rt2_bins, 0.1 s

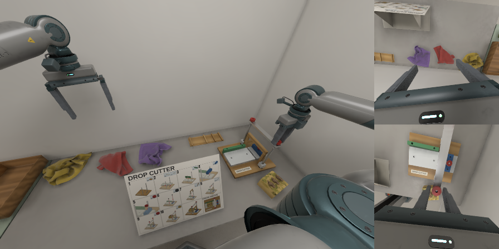R 302 -664 1086, 0 0 -100, -18 -98 0, 40. L 682 99 1285, 0 0 -100, 0 100 0, 128. Base. Camera 130 -42 1570, 68 -35 -64, -46 -89 0

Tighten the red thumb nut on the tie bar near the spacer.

0 128 128 128 128 128 128 176 128 128 128 128 128 128 0 128 128 128
